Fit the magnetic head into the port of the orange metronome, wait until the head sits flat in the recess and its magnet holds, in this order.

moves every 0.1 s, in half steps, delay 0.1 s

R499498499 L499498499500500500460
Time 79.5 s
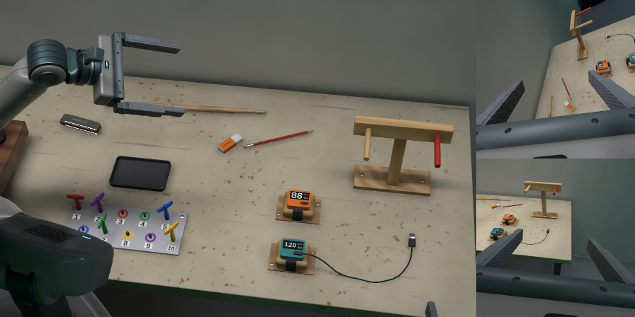C550 R588793410505540592599510490128e558806278 L464780536587543524508537407128e343808510

L502498493496504498460
L508500482489508499460
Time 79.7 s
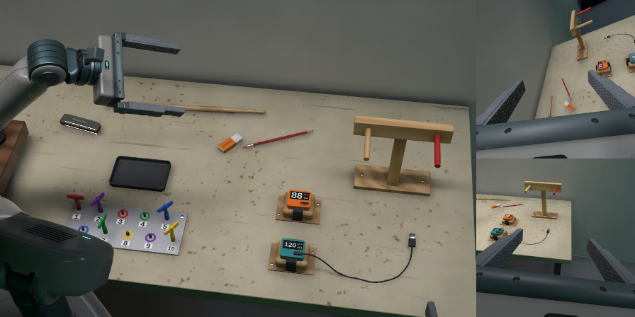C550 R588793410505540592599510490128e558806278 L464780536587543524508537407110e343808510

L514502471482514500471
L521504463476518500500
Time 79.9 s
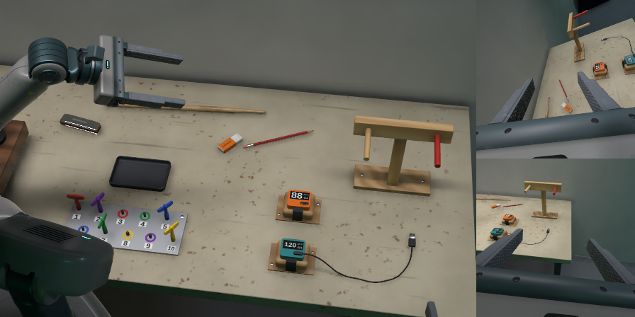C550 R588793410505540592599510490128e558806278 L465780534588543520505533406072e344808510

L525506456470520500500
L530506449465524499500
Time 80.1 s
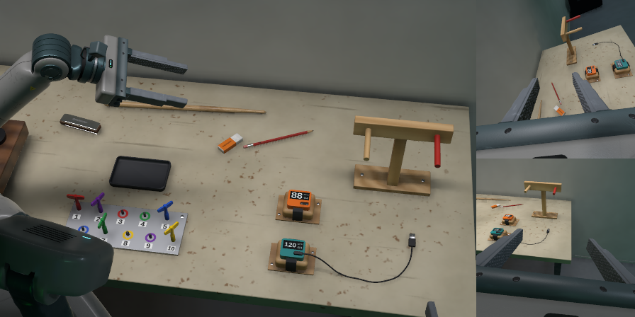C550 R589793410505540592599510490128e558806278 L467780531589545512500526403066e344806511

L533506444462524499500
L536508441460524500500
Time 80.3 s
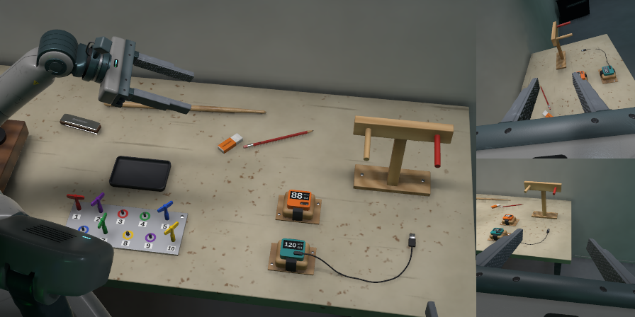C550 R588793410505540592599510490128e558806278 L470781527589545500493515401066e345804512

L539510439459522502500
L543510437459522502500
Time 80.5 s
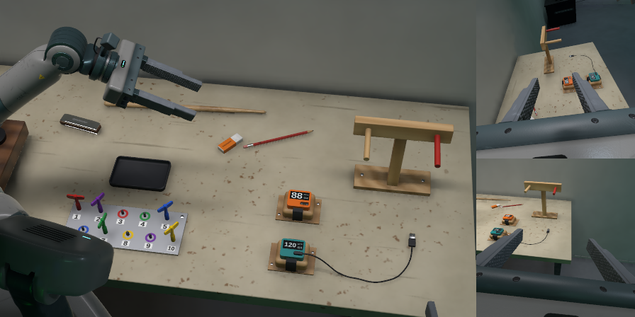C550 R588793410505540592599510490128e558806278 L474782522589545489486503401066e346801514

L548512433459520502500
L552514429457520503500
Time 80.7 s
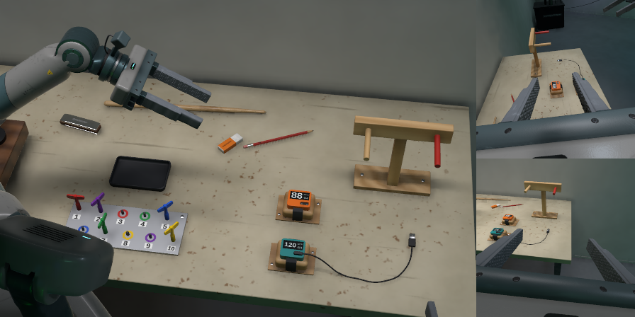C550 R588793410505540592599510490128e558806278 L478783516587543477479490403066e347798516

L554518428460516506500
L556520431463514509500
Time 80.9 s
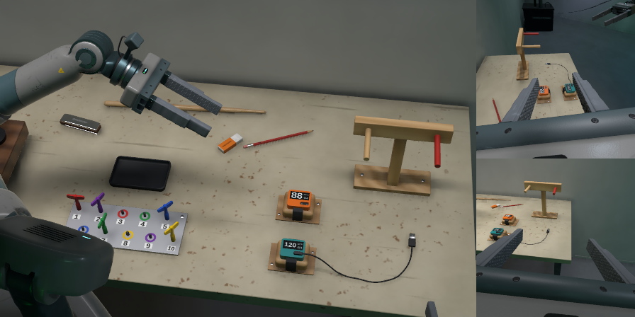C550 R588793410505540592599510490128e558806278 L483785510585541467474478406066e349794518

L559522428467512511500
L568528423469510514500
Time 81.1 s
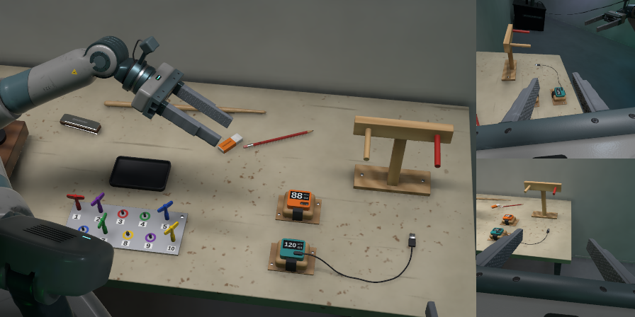C550 R588793410505540592599510490128e558806278 L488787505582539459471466410066e353794520

L577538415475506517500
L582546414483504523500
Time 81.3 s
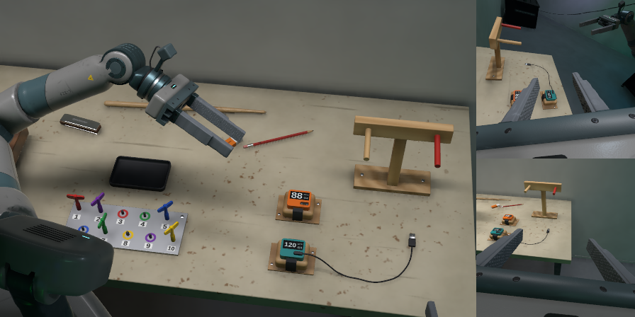C550 R588793410505540591599510490128e558806278 L494790498579539453470457415066e361798523

L584554417493502528500
L583562421504500531500
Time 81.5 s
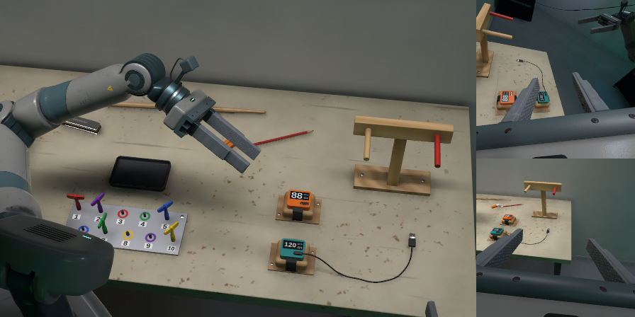C550 R589793410505540591599510490128e558806278 L501794491576542450473451418066e371803525

L578568428514500533500
L570570438525500534500
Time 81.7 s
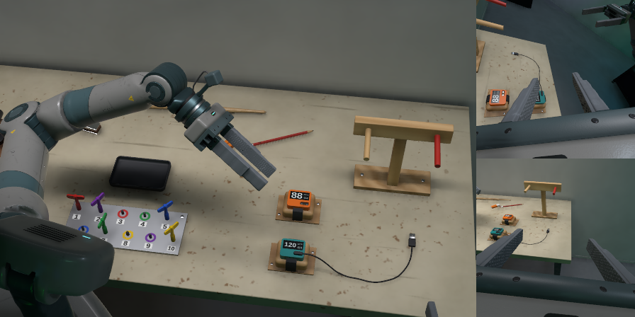C550 R589793410505540591599510490128e558806278 L509800484571549450477449417066e383805527

L560570450532500533500
L548570460535502530500
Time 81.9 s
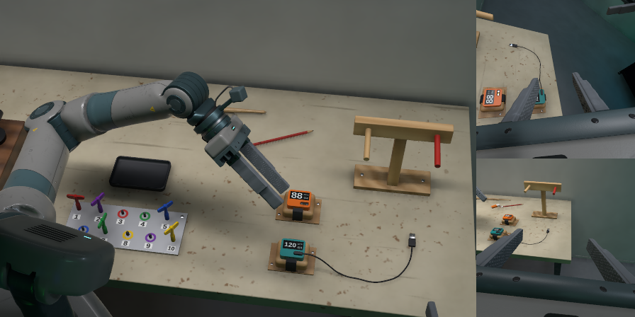C550 R589793410505540592599510490128e558806278 L515806479565560454482453414066e395806528

L537568470535502530500
L528566478537504529500
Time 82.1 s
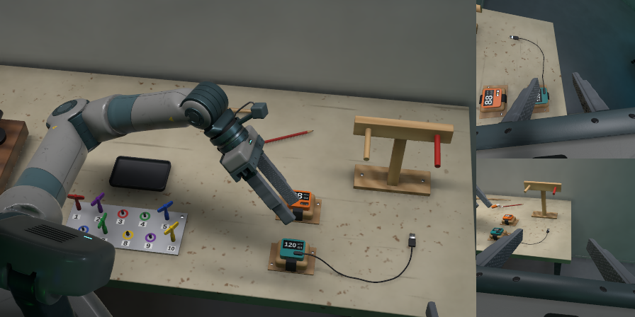C550 R589793410505540592599510490128e558806278 L519813475559571460485461409066e407805528

L522564483538504528500
L516562488540506526500
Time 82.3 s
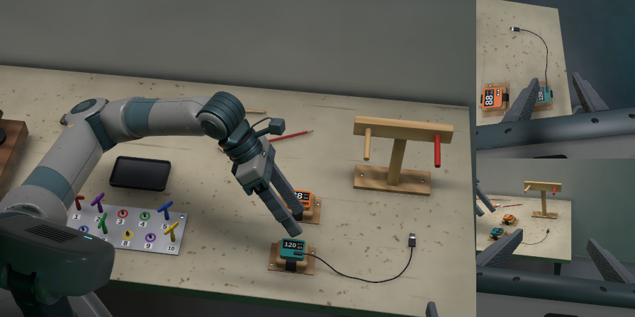C550 R589793410505540592599510490128e558806278 L522819473551579468487470406066e416804528

L510560494540506526500
L504554499537506523500
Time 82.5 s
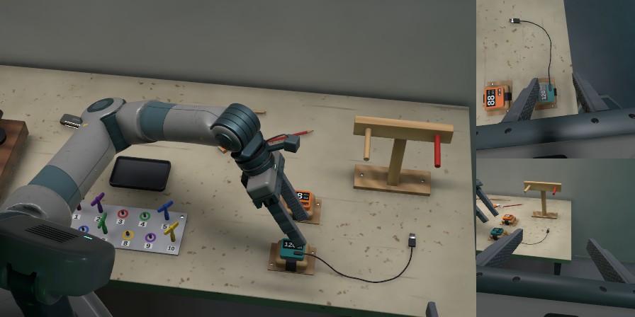C550 R589793410505540592599510490128e558806278 L524824472544587476488480403066e425802526

L500546503533506519500
L496536504526506514500
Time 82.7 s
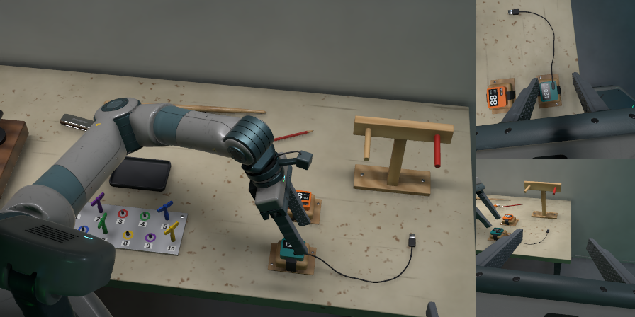C550 R589793410505540592599511490128e558806278 L524829472537592485487490401066e432801525

L496526504521504511500
L496514504
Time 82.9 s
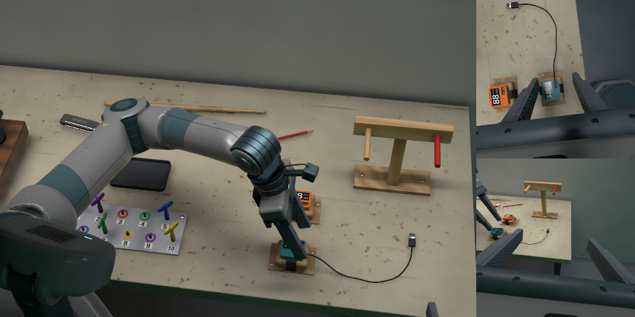C550 R589793410505540592599511490128e558806278 L524832473533594492485497401066e436800524

hold
L496500501501500501500
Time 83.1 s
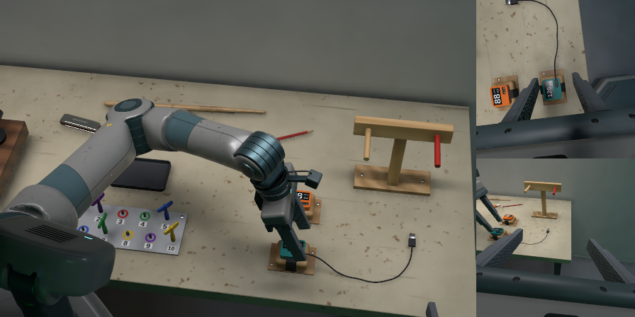C550 R589793410505540592599511490128e558806278 L524834473531595495485500401066e438799523

hold
hold
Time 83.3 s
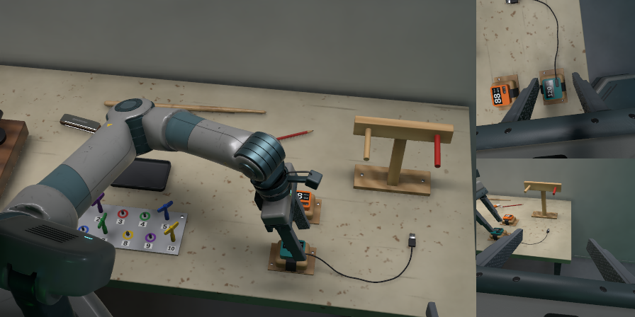C550 R589793410505540592599511490128e558806278 L524834473531595495485500401066e438799523

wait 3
L496498498
hold
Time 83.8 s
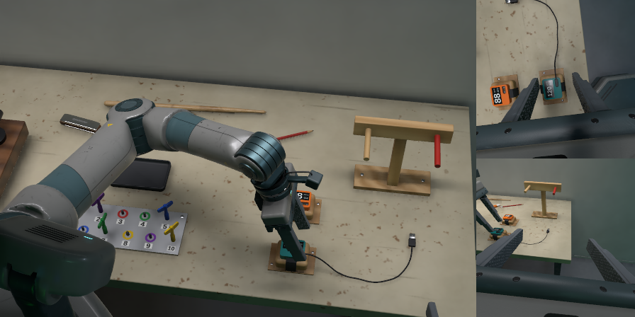C550 R589793410505540592599511490128e558806278 L524834473531595495485500401066e439799523

hold
hold
L499510501500500500460
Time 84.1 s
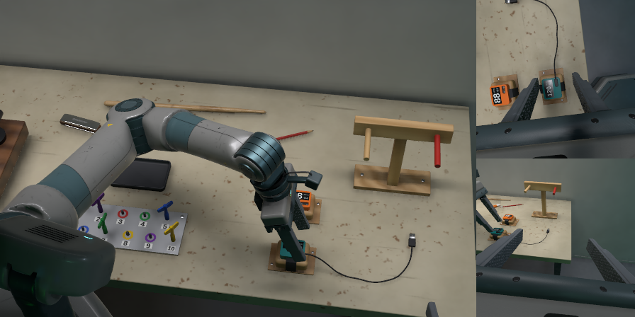C550 R589793410505540592599511490128e558806278 L524834473531595495485500401066e439799523

L499522501500502500460
L499530501501502499463
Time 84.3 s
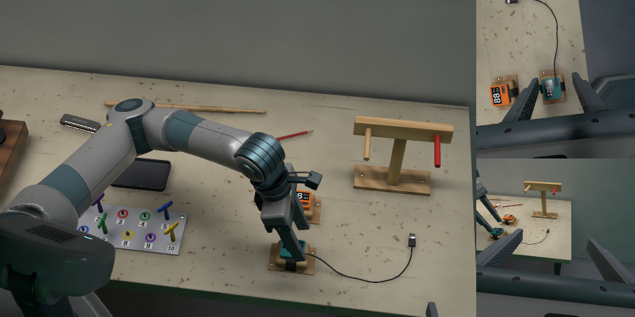C550 R589793410505540592599511490128e558806278 L524834473531595495485500401052e439799523

L499532501
L499528501
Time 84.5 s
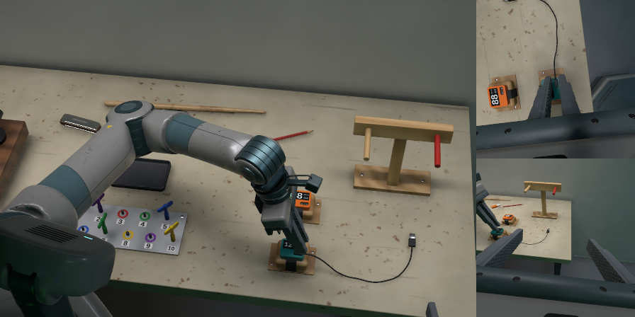C550 R589793410505540592599511490128e558806278 L524837473531595495484500401015e438801523

L499524501
L499518501
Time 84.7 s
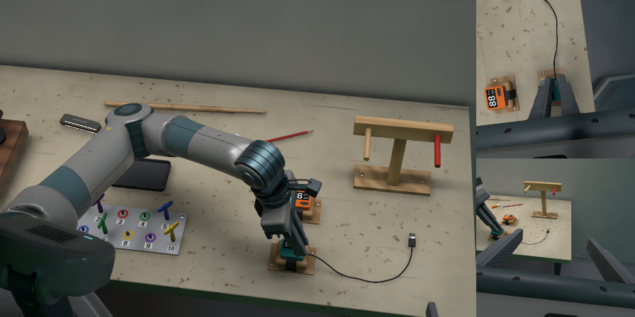C550 R589793410505540592599511490128e558806278 L524840473531595496484501401015e437802522

L497512500
L497508500
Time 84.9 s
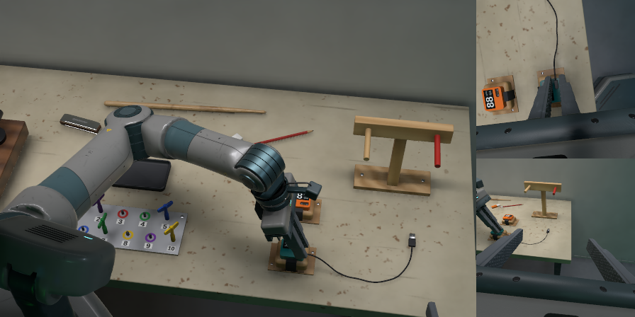C550 R589793410505540592599511490128e558806278 L524842473531595496484501401015e437803522

hold
hold
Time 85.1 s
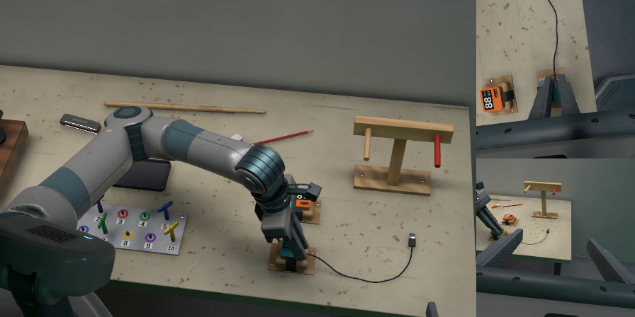C550 R589793410505540592599511490128e558806278 L524842473531595496484501401015e437804522

hold
L499498501500500500485
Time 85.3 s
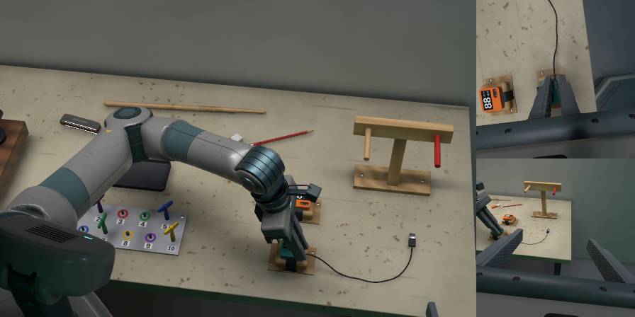C550 R589793410505540592599511490128e558806278 L524843473531595496484501401015e436804522

hold
hold
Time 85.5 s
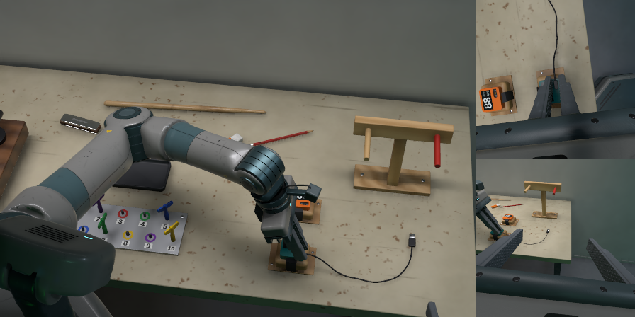C550 R589793410505540592599511490128e558806278 L524843473531595496484501401006e436804522

hold
hold
hold
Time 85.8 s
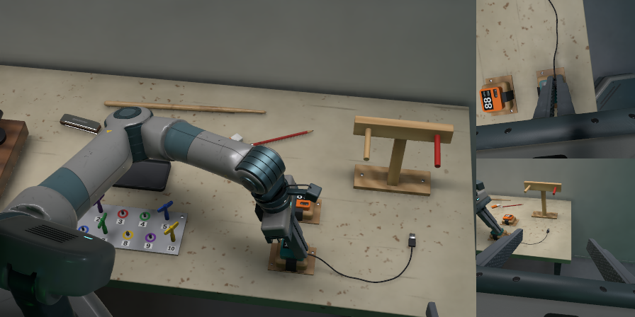C550 R589793410505540592599511490128e558806278 L524843473531595496484501401006e436804522

L497494500
L497486503
L499476514
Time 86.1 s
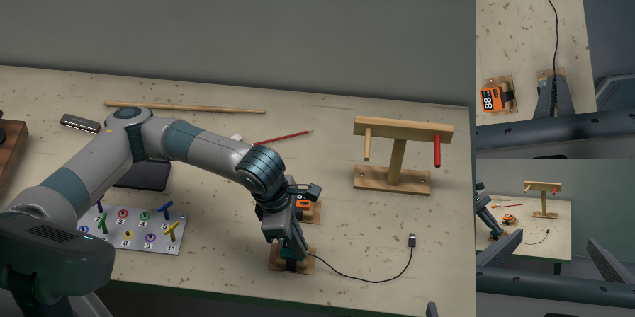C550 R589793410505540592599511490128e558806278 L524842473531595496484501401006e436804522

L501470531
L506470558
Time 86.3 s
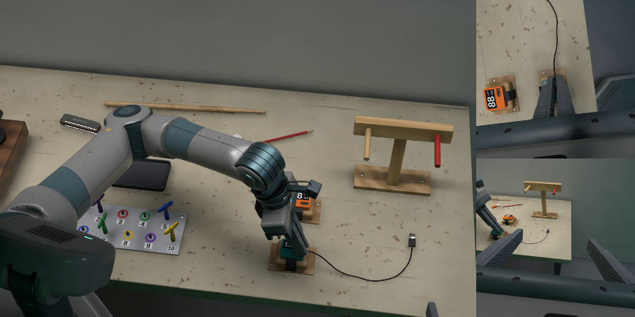C550 R589793410505540592599511490128e558806278 L524840474531595496484501401006e437803522

L511474584
L512482601
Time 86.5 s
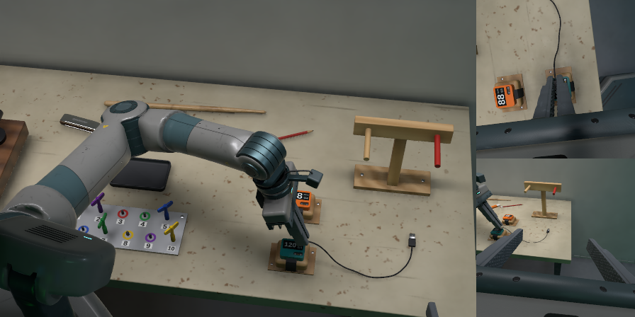C550 R589793410505540592599511490128e558806278 L525838480531595496484501401006e435801524

L512492607
L511504597
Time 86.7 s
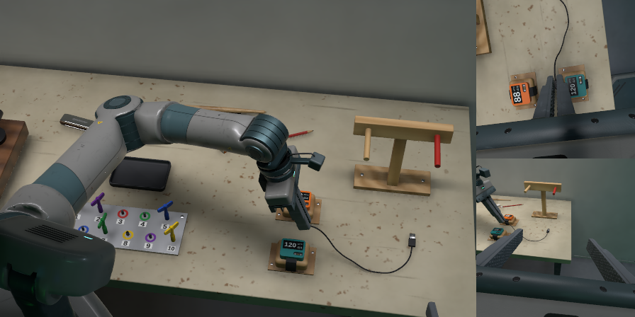C550 R589793410505540592599511490128e558806278 L526837489531595495484500401006e433799525

L509512583
L506516561
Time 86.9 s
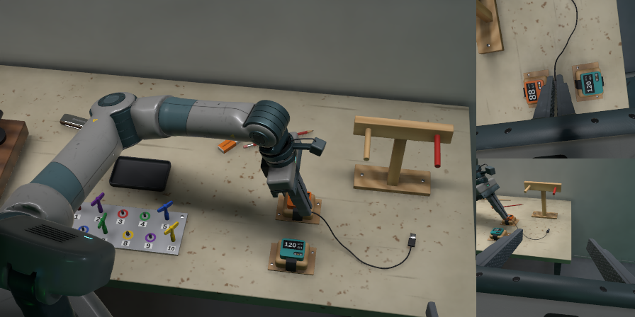C550 R589793410505540592599511490128e558806278 L527837497531595495484500401006e430798526

L505518541
L501512523
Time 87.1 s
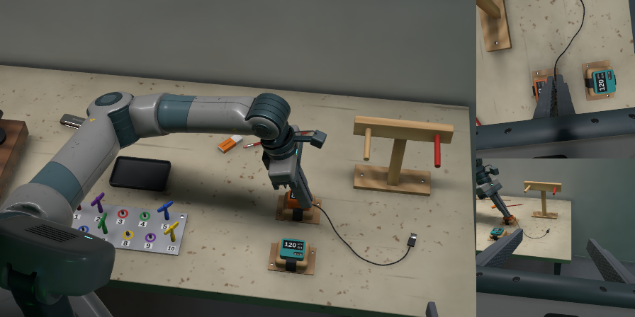C550 R589793410505540592599511490128e558806278 L528839502531595495484500401006e428798527

hold
hold
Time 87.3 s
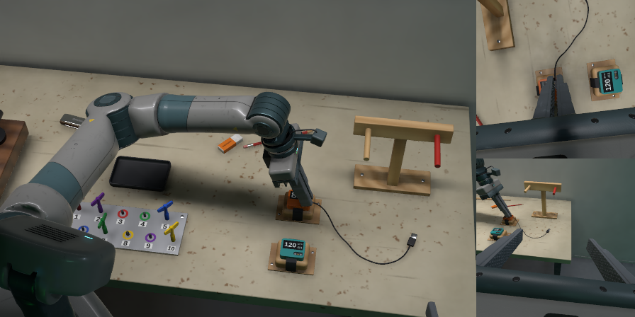C550 R589793410505540592599511490128e558806278 L528840504531595495484500401006e428799527

hold
L500502503500498500500
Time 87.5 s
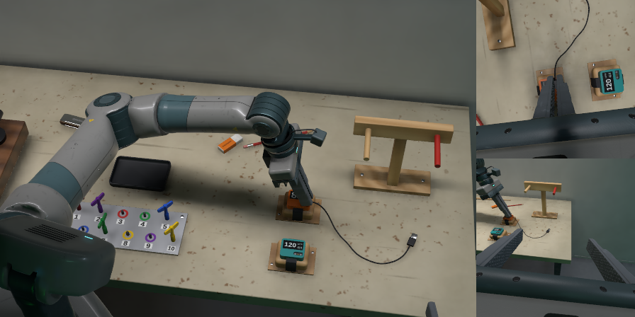C550 R589793410505540592599511490128e558806278 L528840504531595496484501401006e428799527

L502504506
L502508506
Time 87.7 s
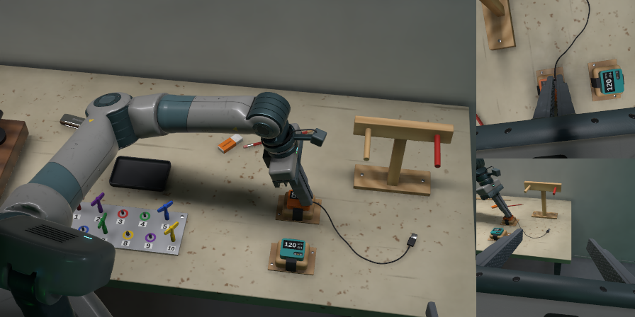C550 R589793410505540592599511490128e558806278 L529840505531595496485501401006e428799527

L501508501
L500508500
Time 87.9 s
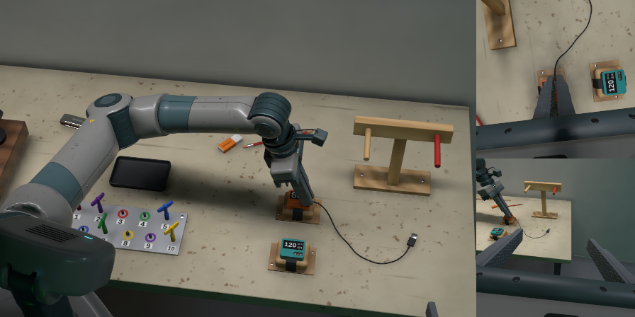C550 R589793410505540592599511490128e558806278 L529841505531595496485501401006e428799527

L497506500
L497504500
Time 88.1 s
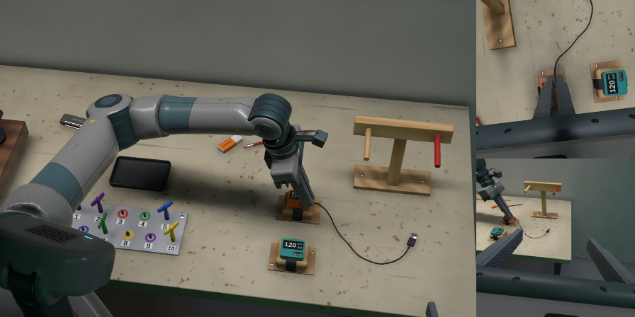C550 R589793410505540592599511490128e558806278 L529842505531595496485501401006e428799526

L497504500
L499502501497500500500
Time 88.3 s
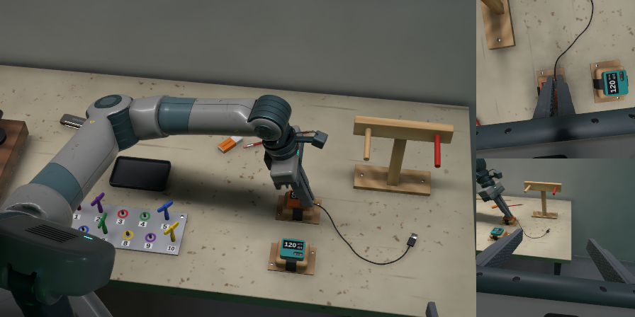C550 R589793410505540592599511490128e558806278 L529843505531595496485501401006e428800526

hold
L497500500
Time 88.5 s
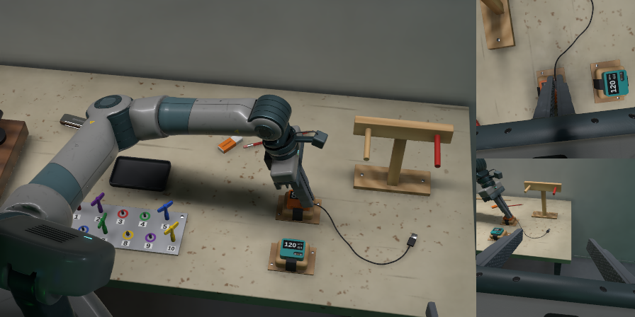C550 R589793410505540592599511490128e558806278 L529843505531595495485500401006e428800526

hold
hold
L497500500501500501514
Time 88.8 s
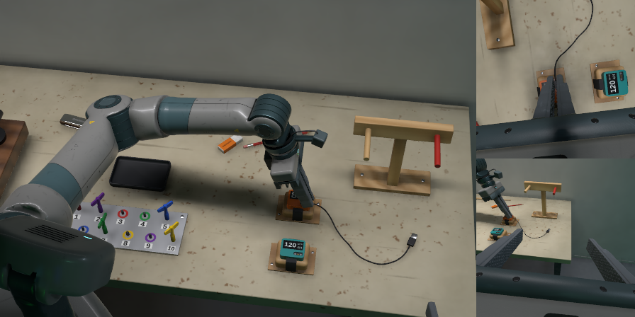C550 R589793410505540592599511490128e558806278 L529843505531595495485499401006e428800526

hold
hold
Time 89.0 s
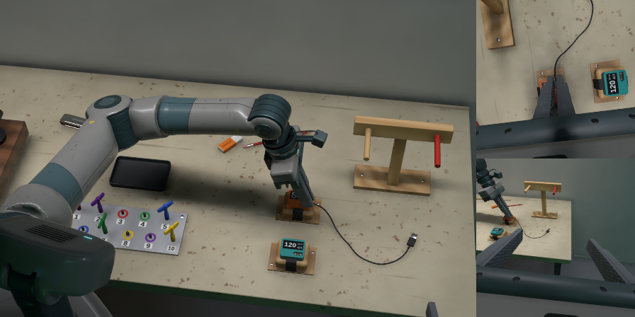C550 R589793410505540592599511490128e558806278 L529843505531595495485499401013e428800526

hold
R497498500 L499494501500500497506
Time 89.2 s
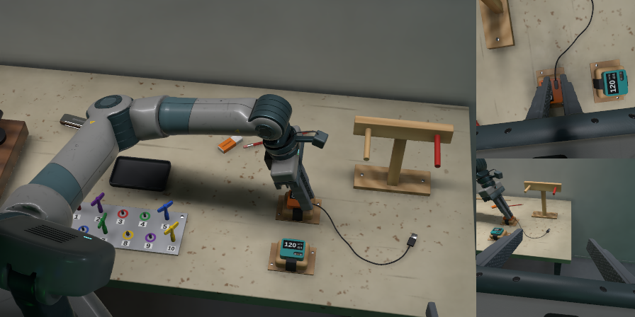C550 R589793410505540592599511490128e558806278 L529843505530595495485500401020e428800526

L499486501
L497472500500500500540
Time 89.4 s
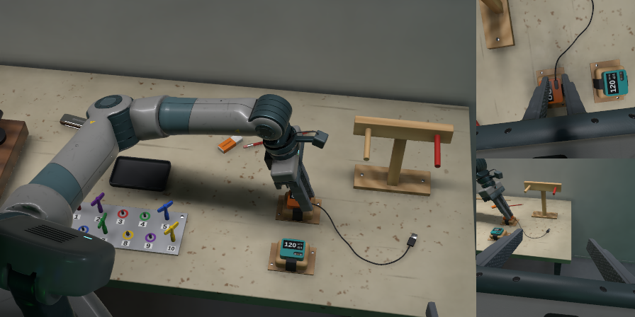C550 R589793410505540592599511490128e558806278 L529843505531595495485500401026e428800526

L497458500500500500540
L496440498500500500540
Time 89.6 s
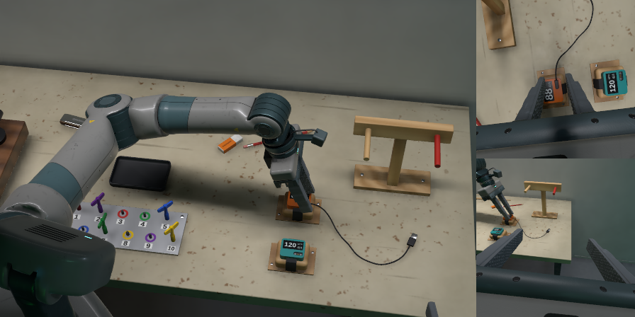C550 R589793410505540592599511490128e558806278 L529841505531595495485500401055e428799527

L493424501500500500540
L487412501500500500540
